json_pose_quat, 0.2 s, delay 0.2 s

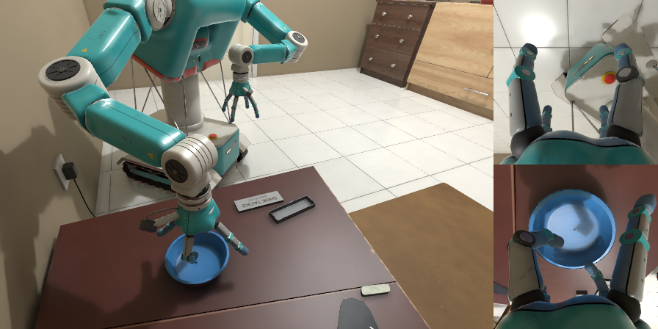R 461 -608 55, 0 0 -100, -16 99 0, 46, tips 0 -30 112, 92 0 112, 0 29 112, -95 0 110. L 289 -17 92, 0 0 -100, 0 -100 0, 126, tips 0 73 123, 73 0 123, 0 -73 123, -73 0 123. Camera 672 -888 496, -31 76 -57, 92 39 2
{"right": {"position": [0.461, -0.608, 0.055], "rotation": [0.001, 0.078, -0.997, -0.002], "gripper": 0.046, "thumb": [0.000, -0.030, 0.112], "index": [0.092, 0.000, 0.112], "middle": [0.000, 0.029, 0.112], "ring": [-0.095, 0.000, 0.110]}, "left": {"position": [0.289, -0.017, 0.092], "rotation": [0.001, 1.000, 0.000, 0.000], "gripper": 0.126, "thumb": [0.000, 0.073, 0.123], "index": [0.073, 0.000, 0.123], "middle": [0.000, -0.073, 0.123], "ring": [-0.073, 0.000, 0.123]}}

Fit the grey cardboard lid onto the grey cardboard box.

{"right": {"position": [0.479, -0.528, 0.063], "rotation": [0.002, 0.189, -0.982, 0.000], "gripper": 0.050, "thumb": [0.000, -0.032, 0.112], "index": [0.095, 0.000, 0.109], "middle": [0.000, 0.032, 0.112], "ring": [-0.096, 0.000, 0.108]}}
